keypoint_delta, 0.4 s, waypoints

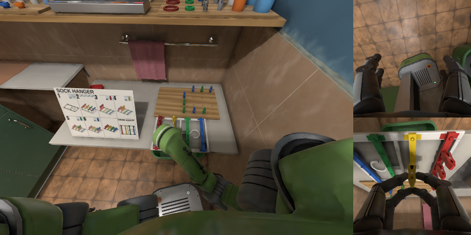R -21 555 296, 3 85 53, -100 0 5, 11, tips 19 -13 145, 18 14 145, -18 5 142, -18 -5 142. L -441 788 -109, 0 100 0, 23 0 97, 126, tips 18 74 147, 18 -74 147, -18 -74 147, -18 74 147. Base. Head -12 54. Camera 1472, 0 81 58, 100 0 0

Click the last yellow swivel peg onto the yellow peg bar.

R497528496488500500509500499t500525486i500465479m500473483r500527482 L500500500 B500500500
